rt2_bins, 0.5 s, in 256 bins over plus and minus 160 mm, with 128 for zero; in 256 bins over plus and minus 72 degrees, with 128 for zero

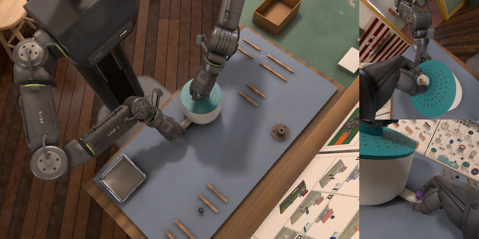R 440 -28 879, 0 34 -94, 100 -1 0, 9, tips 14 24 104, 14 54 105, 6 37 53, -9 36 47, -18 35 42. L 444 78 1002, 1 2 -100, -6 100 2, 21, tips 13 -19 105, 20 -54 106, 6 -52 105, -8 -33 50, -18 -33 45. Base. Camera 775 -229 1904, -33 20 -92, 72 69 -11

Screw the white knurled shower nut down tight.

0 128 128 128 128 128 128 255 128 128 128 128 128 128 128 128 128 128 128 128 128 128 128 126 128 129 128 128 44 234 128 128 128 128 128 128 128 128 128 128 128 128 128 127 128 128 128 128
